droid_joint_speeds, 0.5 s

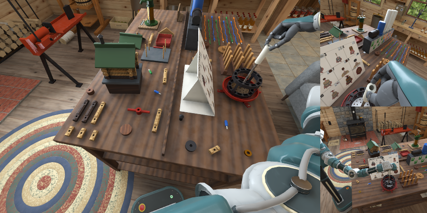R joints 59 69 -9 45 78 -87 -18, 509 -639 314, 10 36 -93, 98 -20 3, 9, tips 15 29 124, 16 63 125, 6 45 63, -10 43 56, -22 42 51. Torso joints 720. Base. Camera 122 -28 631, 55 -17 -82, -29 -96 0

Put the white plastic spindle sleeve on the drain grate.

[-0.62, -0.02, 0.15, 0.04, 0.29, 0.35, -0.13, 1.00, 0.000, 0.000, 0.000, 0.000, 0.000, 0.000, 0.000, 0.000, 0.000, 0.000, 0.000, 0.000, 0.000, 0.000, 0.000, 0.000, 0.000, 0.000, 0.000]
